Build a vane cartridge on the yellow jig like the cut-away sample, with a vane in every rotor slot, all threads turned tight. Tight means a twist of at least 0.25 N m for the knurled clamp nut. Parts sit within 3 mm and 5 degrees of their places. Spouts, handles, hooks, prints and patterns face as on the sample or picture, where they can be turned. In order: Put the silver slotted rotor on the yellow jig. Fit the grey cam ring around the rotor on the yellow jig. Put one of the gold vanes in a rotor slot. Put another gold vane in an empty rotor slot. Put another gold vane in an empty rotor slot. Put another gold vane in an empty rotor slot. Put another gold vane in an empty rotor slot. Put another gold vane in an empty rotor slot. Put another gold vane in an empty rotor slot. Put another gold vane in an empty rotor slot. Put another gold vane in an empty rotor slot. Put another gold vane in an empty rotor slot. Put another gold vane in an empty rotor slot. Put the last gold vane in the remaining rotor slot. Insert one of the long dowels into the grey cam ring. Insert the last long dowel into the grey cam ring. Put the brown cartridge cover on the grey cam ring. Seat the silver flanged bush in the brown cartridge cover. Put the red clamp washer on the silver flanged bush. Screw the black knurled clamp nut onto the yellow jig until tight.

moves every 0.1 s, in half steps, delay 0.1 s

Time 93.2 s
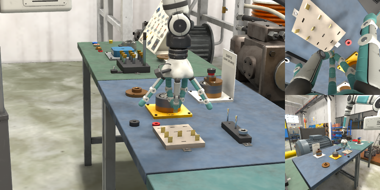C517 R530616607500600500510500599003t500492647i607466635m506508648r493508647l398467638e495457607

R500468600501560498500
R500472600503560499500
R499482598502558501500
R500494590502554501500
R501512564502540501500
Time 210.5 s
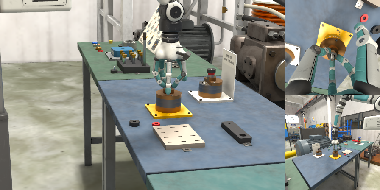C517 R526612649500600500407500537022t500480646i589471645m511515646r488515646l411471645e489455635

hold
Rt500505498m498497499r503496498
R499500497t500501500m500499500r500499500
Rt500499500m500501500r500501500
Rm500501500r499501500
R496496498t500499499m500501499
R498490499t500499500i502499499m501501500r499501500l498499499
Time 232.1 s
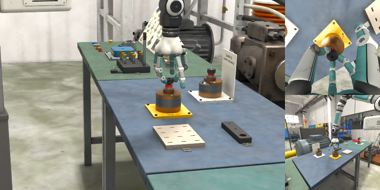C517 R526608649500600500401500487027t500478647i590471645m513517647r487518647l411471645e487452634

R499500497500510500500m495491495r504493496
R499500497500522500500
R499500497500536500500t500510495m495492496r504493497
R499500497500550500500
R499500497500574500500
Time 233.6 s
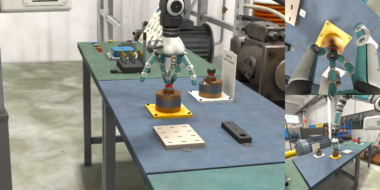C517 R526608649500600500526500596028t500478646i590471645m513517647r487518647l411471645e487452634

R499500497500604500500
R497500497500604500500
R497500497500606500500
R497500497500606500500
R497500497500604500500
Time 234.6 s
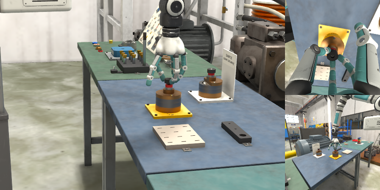C517 R526608649500600500580500439028t500478647i590471645m513517647r488518647l411471645e487452634

R498500499500604500500
R499500497500604500500
R499500497500604500500
R499500497500604500500
R499500497501604498500
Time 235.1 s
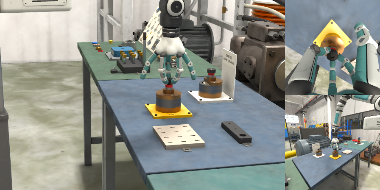C517 R526608649500600500495500400028t500478647i590471645m513517647r487518647l411471645e487452634

R499500497501604498500t501509496m494493496r503494497
R498500499500590500500
R499500497502570501500
R499500497500542500500
R499500497500516500500
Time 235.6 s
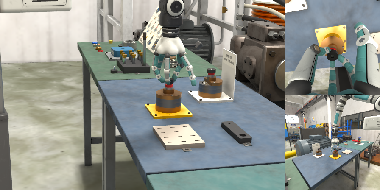C517 R526608649500600500421500439028t500478647i590471645m513517647r487518647l411471645e487452634

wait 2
Rt500506497m497495497r502496498
Rt500501499m499499499r501499499
Rt500499500m500501500r500501500
Rm500501500r500501500
Rt500499500m501501500r499501500
Rt500499500r499501500
Rt500496500m502503500r497503500
Rt500496500m502503500
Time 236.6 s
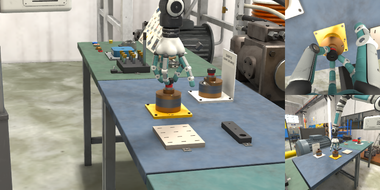C517 R526608649500600500417500444032t500476647i590471645m513519647r486519647l411471645e487452634

R498498499t500498500i508498496m503503500l492497496
Ri513496492m502502500l485495491
R498498499500494500500i518494488r500501500l484495490
R499498497500474500500i513496491l486495490
R499498497500448500500i510497492l490497492
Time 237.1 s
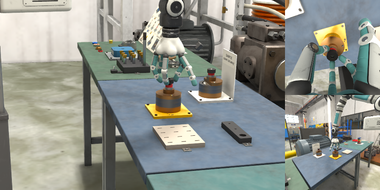C517 R526608649500600500418500443039t500473647i601467638m516522647r483522647l398467638e487452634

R499498497500422500500i506498495l494498495
R499498497500402500500l496499497
R499500497500396500500i502499498l498499498
R499500497500396500500
R498498499500396500500
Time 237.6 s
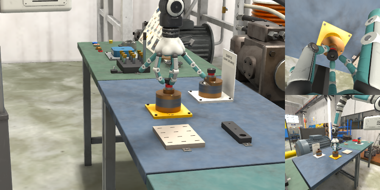C517 R526608649500600500479500402040t500473647i612464630m516523647r484523647l387463629e487452634

R498498499500396500500l497499497
R499498497500396500500l496499496
R499498497500396500500
R499498497500396500500l496499496
R499498497500394500500
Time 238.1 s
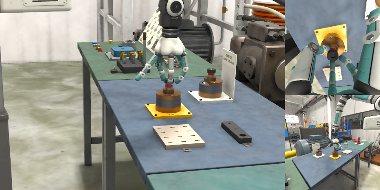C517 R526608649500600500570499429040t500473647i612463629m516523647r484523647l390464632e487452634

R499498497500394500500
R499498497500396500500
R499500497500396500500
R498500499500396500500
R498498499500396500500
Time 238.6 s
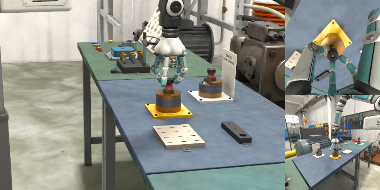C517 R526608649501600500598499520040t500473647i612463629m516523647r484523647l389464631e487452634

R499498497500396500500
R499498497500396500500
R499498497500396500500
R498498499498394499500
R498498499498394499500
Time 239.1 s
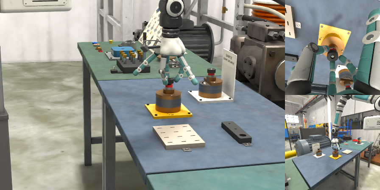C517 R526608649500600501537499593040t500473647i612463629m516523647r484523647l389464631e487452634

R498498499500396500500
R501498498500396500500
R501498498500396500500
R499498497500396500500
R499498497500396500500
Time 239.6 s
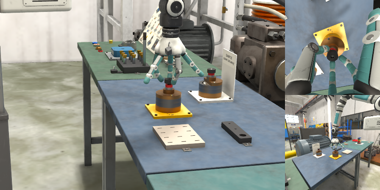C517 R526608649500600500442500582040t500473647i612463629m516523647r484523647l389464631e487452634

R499498497500396500500
R499500497500398500500
R498500499500414500500
R498498499501436498500
R499498497501464498500
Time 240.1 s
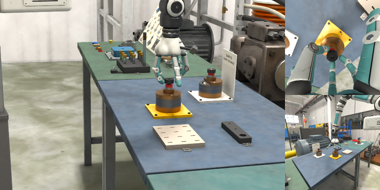C517 R526608649500600500400500502040t500473647i612463629m516523647r484523647l389464631e487452634

hold
hold
hold
Rt500504500m498497500r502497500l498499498
Rt500506500m497496500r503496500
Rt500506500m497496500r503496500
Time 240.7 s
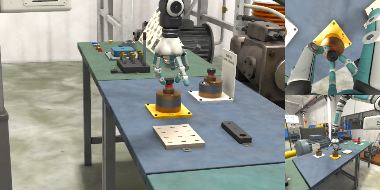C517 R526608649501600500401500487038t500473647i612463629m516522647r484522647l389464631e487452634

Rt500506500m497495500r503495500
Rt500500499m497495500r503495500
Rt500503499m499498499r502498499
Rt500507497i498501502m497496497r503496497l501500500
Rt500511495i494502505m496495496r505495496l504501503
R499498497500510500500t500511495m495494496r505493496l507502506
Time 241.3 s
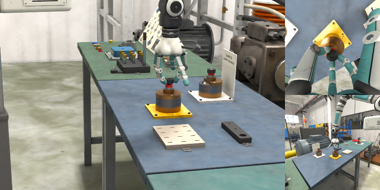C517 R526608649500600500401500487029t500478647i612464630m514518647r486518647l389464631e487452634

R498498499500532500500i494502505r505493496l506502505
R498498499500558500500i494502505l504501503
R497498497500584500500i494502505r504493496l503501502
R497498497502598501500i494502504
R499498497502604501500i494502504
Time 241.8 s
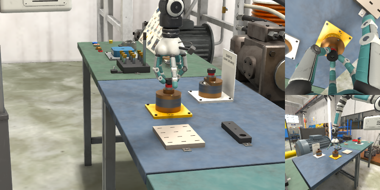C517 R526608649500600500404500528028t500479647i603467637m513518647r487518647l400467640e487452634

R499498497500604500500i493502504
R498498499500604500500i493502504l498499498
R498498499500606500500
R499498497500606500500i495502502r504492496l497499498
R499498497500604500500
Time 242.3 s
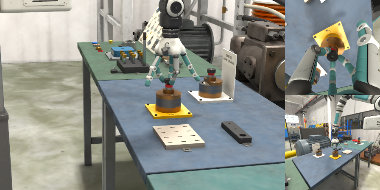C517 R526608649500600500471500596028t500479647i594470643m513518647r487519647l404469643e487452634

R499498497500604500500i497501501
R499498497502604501500
R499498497503604499500
R499498497500606500500
R499498497500606500500
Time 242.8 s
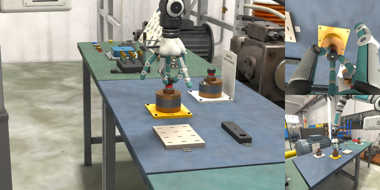C517 R526608649500600500564500577028t500479647i590471644m514518647r487519647l402468641e487452634

R499498497500604500500
R499498497500604500500
R499498497500604500500
R499498497501604498500
R499498497501606498500
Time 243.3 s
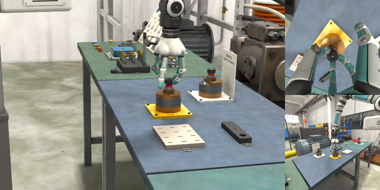C517 R526608649500600500599500489028t500479647i590471645m514518647r487519647l402468641e487452635

R499498497502606501500
R500498496502604501500
R500498496500604500500
R499498497500604500500
R497498497500604500500m493494496r503492496
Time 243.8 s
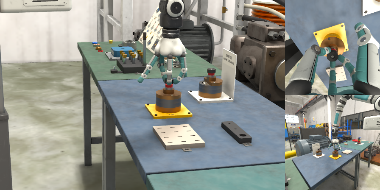C517 R526609649500600500545500411028t500479647i590471645m514518647r487518647l402468641e488453634

R497498497500604500500
R497498497500606500500
R497498497500606500500
R497498497500600500500
R497498497500580500500
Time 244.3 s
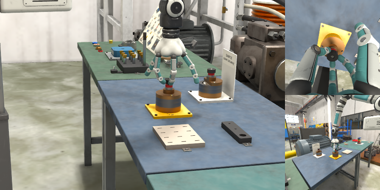C517 R526609649500600500450500414028t500479647i590471645m513518647r487518647l402468641e488452634

R497498497500558500500
R496498498500530500500
R496498498500510500500
hold
hold
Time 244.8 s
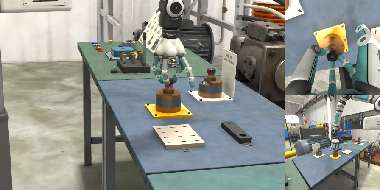C517 R526609649501600500416501445028t500479647i590471645m513518647r486518647l402468641e487452634

Rt500507497m497496498r503495498l499500499
Rt500502499m499499499r501498499l499500500
Rt500499500m500501500r500501500
Rm500501500r499501500
Rm500501500
R499498497t500500499m501501500r499501500l501500501
Rt500497499m502503500r498503500
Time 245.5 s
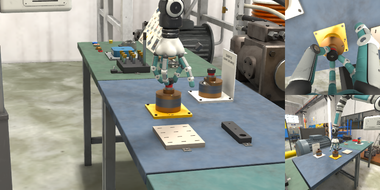C517 R526609649500600500417501445031t500476648i590471645m513519647r486519647l402468641e487452634

Rt500495499i509497496m503503500r498503500l495498496
Ri513496493l492498494
Rt500498500i513496492
R500498500500494500500i512496491l491497493
R500498500500474500500t500501500i511496491l492497493
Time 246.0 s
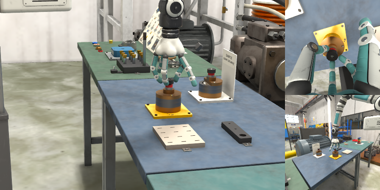C517 R526609649500600500417500445040t500472647i601467639m516522647r484522647l396466637e487452634

R499498497500450500500i508497493
R499498497500424500500i505498496
R499498497500404500500
R499498497500398500500l499500499
R499498497500396500500
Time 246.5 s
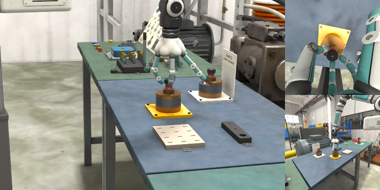C517 R526608649500600500458500409039t500472647i613463629m516522647r484522647l388463630e487452634

R499498497500396500500
R498498499500396500500
R498498499500396500500
R499498497500394500500
R499498497500394500500
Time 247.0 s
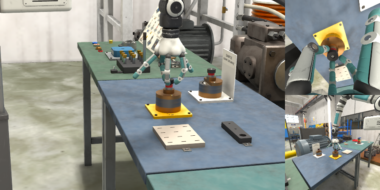C517 R526608649500600500553500415039t500472647i613463629m516522647r484522647l388464629e487452635

R499500497500396500500
R499500497500396500500
R499498497500396500500
R498498499500396500500
R498498499500396500500
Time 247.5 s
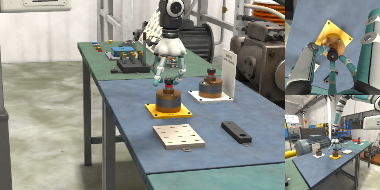C517 R526609649500600500600500498039t500472647i613463629m516522647r484522647l388464629e487452634

R499498497500396500500
R499498497500396500500
R499498497500396500500
R499498497500396500500
R499498497500394500500
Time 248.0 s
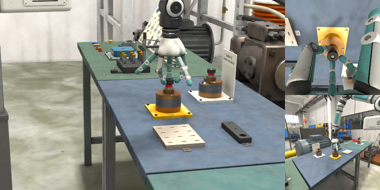C517 R526608649500600500557500582039t500472647i613463629m516522647r484522647l388464629e487452634

R498498499500394500500
R498498499500396500500
R501498498500396500500
R501500498501396498500
R499500497501396498500
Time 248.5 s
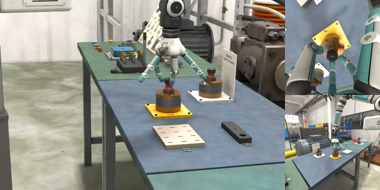C517 R526608649500600500462500592039t500472647i613463629m516522647r484522647l388464629e487452634

R496498498498396499500
R498498499498396499500
R499498497500396500500
R499498497500412500500
R499498497500434500500
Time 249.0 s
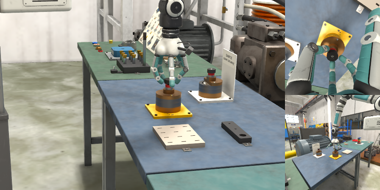C517 R526609649500600500402500519039t500472647i613463629m516522647r484522647l388464629e487452634

R499498497500462500500
R499498497
hold
hold
Rt500503500m498497500r502498500
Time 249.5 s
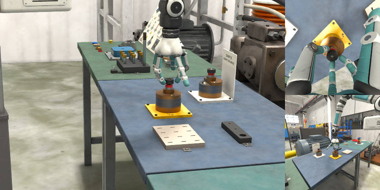C517 R526608649500600500401500487039t500472647i613463629m516522647r484522647l388464629e487452634

Rt500505500m497496500r503496500
Rt500505500m497496500r503496500
Rt500505500m497495500r503495500
Rt500500499m497495500r504495500
Rt500502499m499498499r502498499
Rt500506497i499501501m497497497r503496497l502501502
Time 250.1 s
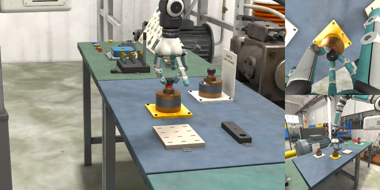C517 R526608649500600500401500487030t500476647i613463629m513518648r487518648l388464629e487452634

Rt500510496i495502504m496495496r504495496l506502505
R499498497500508500500t500510496i494502506m495494496r505494496
R499498497500528500500i494502505l506502505
R498498499500554500500i494502505r505493496l506502505
R499498497502582501500t500508496i494502505r504493496l506502505
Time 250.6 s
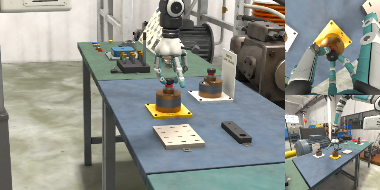C517 R526609649500600500400500502028t500478646i606466635m513518647r487518647l394466635e487453634

R499498497503598499500i494502504l506502504
R499498497500604500500i494502504l506502504
R499498497500604500500l507502504
R499498497500604500500i495502503r504492496l507502504
R499498497500604500500
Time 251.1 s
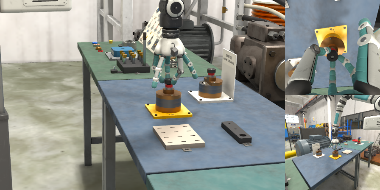C517 R526609649500600500442500581028t500478646i598468641m513518647r487518647l403469641e488453634

R499498497500604500500i496501502l505502503
R499498497500606500500i497501502l504501502
R499498497500606500500
R499498497500604500500i497501501
R499498497500604500500i499500500l501501500
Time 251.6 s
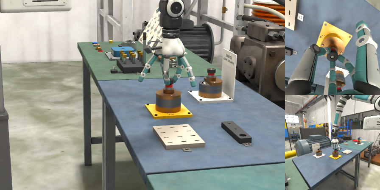C517 R526609649500600500537500593028t500478646i593470644m513518647r487518647l410471645e487453635

R499498497503604499500
R499498497503606499500i498501501m494494496
R499498497500606500500
R499498497500604500500
R499498497500604500500
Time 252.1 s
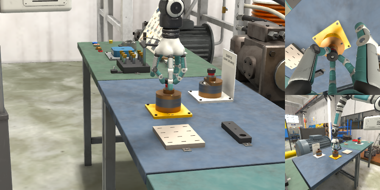C517 R526609649500600500598500520028t500478646i590471645m513518647r487518647l411471645e488453635

R497498497500604500500
R497498497500604500500
R497498497502606501500
R497498497502606501500
R497498497500604500500
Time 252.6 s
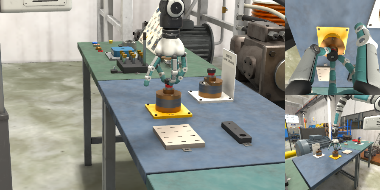C517 R526609649500600500571500429028t500478646i590471645m513518647r487518647l411471645e488453634

R497498497500604500500
R497498497500604500500
R497498497500606500500
R499498497500606500500
R499498497500604500500
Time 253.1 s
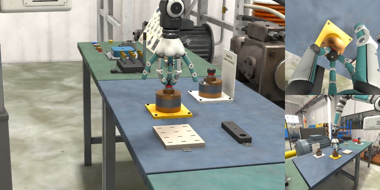C517 R526609649500600500479500402028t500478646i590471645m513518646r487518647l411471645e488453634

R498498499500600500500
R498498499500584500500
R499498497500562500500
R499498497500534500500r503492496
hold
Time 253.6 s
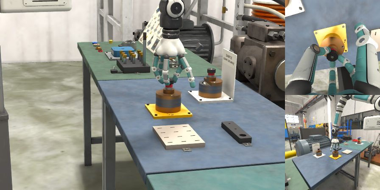C517 R526609649500600500418500443028t500478646i590471645m513518646r487518647l411472645e488453634

hold
Rt500506497m496495497r503494497
Rt500502499m499498499r501498499
Rt500499500m501500500r500501500
Rm500501500
R498498499t500499500m500501500r500501500
Rm501501500r499501500
Rt500497500m502503500r498502500
Rr498502500
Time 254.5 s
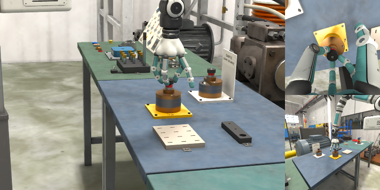C517 R526609649500600500417500445033t500476647i590471645m514520647r486520647l411472645e488453634

Ri505498497r498502500l494498497
Rt500499500i513495492l488496493
R499498497500496500500t500499500i513495492l487495492
R499498497500478500500i513496491r500501500l487495492
R499498497500454500500i511497492l490496493
